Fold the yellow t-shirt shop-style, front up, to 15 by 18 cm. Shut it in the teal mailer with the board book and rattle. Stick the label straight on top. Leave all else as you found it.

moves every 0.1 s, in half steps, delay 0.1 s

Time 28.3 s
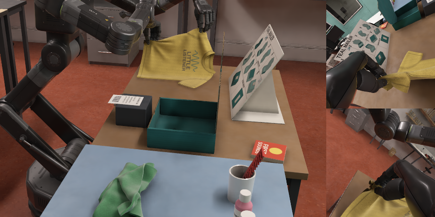C526 R487640726504597525517475595000t514536625i522551626m503551626r488548622l472549610e466607616 L548625727506598484467517593001t515465625i522449626m504449626r487453621l473451609e480619789

R495452517507500499500 L494438502496502498500
R498452517507500499500 L494438502496502498500
R497452518507500499500 L495440504496502498500
R497450518507500497500 L494440505497502500500
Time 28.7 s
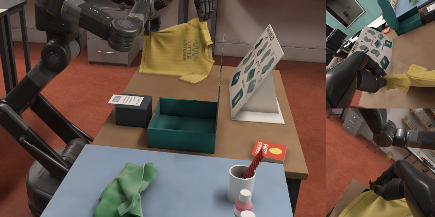C526 R487630730505595530517470594000t514536625i522551626m503552626r488548622l472549610e467605618 L547613728507598481468520593001t515465625i522449626m504449626r487453621l473451609e483614789

R497448518507500497500 L495440507497504500500
R496448521509500498500 L495440509
R498446522507500499500 L493440511497504500500
R498446522507500499500 L494440512496502498500
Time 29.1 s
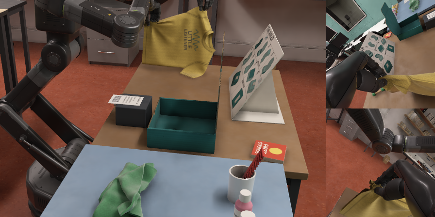C526 R487618735506593536517464592000t514536625i522551626m503552626r488548622l472549610e471600622 L547599730507597479470523593001t515465625i522449626m504449626r487453621l473451609e487606789

R496444524507500499500 L496440514496502498500
R495448522507500499500 L496442514497502500500
R495452522506500498500e512474518 L494448512499504498500
R495460517506500498500 L495458509
